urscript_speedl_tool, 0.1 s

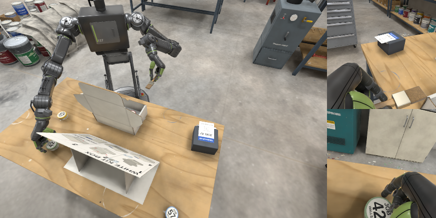R -566 745 356, 33 91 -25, -61 0 -79, 44, tips 15 6 124, 15 87 125, 6 44 74, -10 40 66, -21 39 60. L -49 603 703, -26 79 -56, -90 1 44, 1, tips 17 -34 124, 16 -56 125, 6 -45 63, -11 -43 56, -22 -42 51. Base. Camera 767, 1 78 62, 100 -1 0

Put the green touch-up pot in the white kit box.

speedl(in_tool([0.000, 0.000, 0.000, 0.00, 0.00, 0.00]), a=5) # right
rq_move(172) # right
set_thumb([0.000, 0.124, 0.000]) # right
set_index([0.000, -0.132, 0.000]) # right
set_middle([0.000, 0.000, 0.000]) # right
set_ring([0.000, 0.000, 0.000]) # right
set_little([0.000, 0.000, 0.000]) # right
speedl(in_tool([0.000, 0.000, 0.000, 0.00, 0.00, 0.00]), a=5) # left
rq_move(255) # left
set_thumb([0.000, 0.000, 0.000]) # left
set_index([0.000, 0.000, 0.000]) # left
set_middle([0.000, 0.000, 0.000]) # left
set_ring([0.000, 0.000, 0.000]) # left
set_little([0.000, 0.000, 0.000]) # left
set_base([0.000, 0.000, 0.00])
